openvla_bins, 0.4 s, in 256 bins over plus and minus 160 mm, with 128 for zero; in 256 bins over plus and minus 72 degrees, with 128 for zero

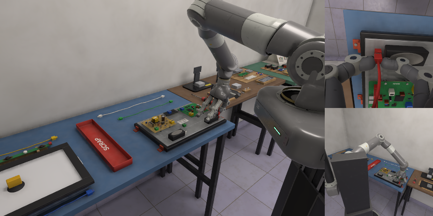R 300 30 1232, -6 89 44, -76 24 -60, 7, tips 0 -18 157, 30 126 156, 0 13 158, -30 126 155. Base. Camera 1447, 3 -89 -46

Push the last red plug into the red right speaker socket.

130 131 128 128 128 128 0 128 128 128 128 128 128 128 128 128 128 128 128 128 128 128
